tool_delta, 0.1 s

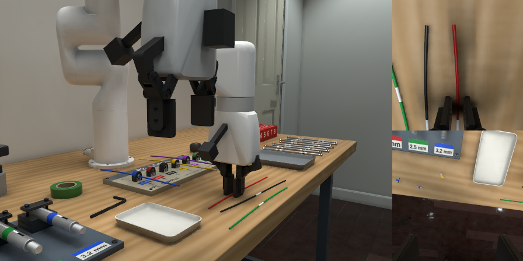R -14 46 383, 0 100 0, 45 0 89, 89. L 77 208 651, 0 100 0, -80 0 60, 15. Camera 1033, 0 15 99, 100 0 0

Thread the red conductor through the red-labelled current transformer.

R500500500 L501501501500500500492
